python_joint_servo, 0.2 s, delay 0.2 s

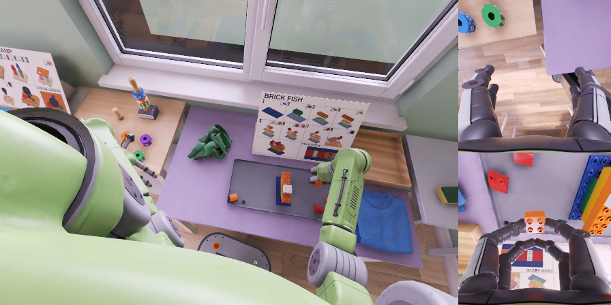R joints 4 -14 46 61 34 -99 -81, 505 -212 92, 17 5 -98, -29 96 -1, 25, tips 18 -19 146, 18 22 146, -18 5 141, -18 -5 141. L joints 58 -48 76 76 48 -131 80, 234 444 197, 0 0 -100, 0 -100 0, 126, tips 18 74 147, 18 -74 147, -18 -74 147, -18 74 147. Torso joints 827. Base. Camera 92 23 895, 43 16 -89, 35 -94 0
right.servo_j([0.068, -0.253, 0.796, 1.063, 0.587, -1.726, -1.408])
right.gripper.move(0.025)
right.move_thumb(0.018, -0.019, 0.146)
right.move_index(0.018, 0.022, 0.146)
right.move_middle(-0.018, 0.005, 0.141)
right.move_ring(-0.018, -0.005, 0.141)
left.servo_j([1.016, -0.837, 1.325, 1.328, 0.833, -2.290, 1.389])
left.gripper.move(0.126)
left.move_thumb(0.018, 0.074, 0.147)
left.move_index(0.018, -0.074, 0.147)
left.move_middle(-0.018, -0.074, 0.147)
left.move_ring(-0.018, 0.074, 0.147)
torso.move(0.827)
base.move(0.000, 0.000, 0.000)

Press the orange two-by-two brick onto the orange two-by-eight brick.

right.servo_j([-0.184, -0.398, 0.929, 1.156, 0.586, -1.825, -1.078])
right.gripper.move(0.010)
right.move_thumb(0.018, 0.002, 0.137)
right.move_index(0.018, -0.011, 0.132)
right.move_middle(-0.018, -0.009, 0.134)
right.move_ring(-0.018, 0.009, 0.134)
left.servo_j([1.015, -0.836, 1.325, 1.327, 0.834, -2.290, 1.390])
